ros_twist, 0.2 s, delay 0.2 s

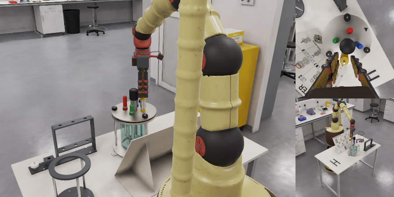R 610 -155 312, -2 0 -100, 84 -54 -1, 36. Base. Camera -361 530 810, 74 -54 -41, -59 -81 1

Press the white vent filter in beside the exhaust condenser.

twist: {linear: {x: 0.025, y: 0.130, z: 0.115}, angular: {x: -0.10, y: -0.39, z: -0.38}}
gripper: {position: 0.052}
cmd_vel: {linear: {x: 0.000, y: 0.000}, angular: {z: 0.00}}
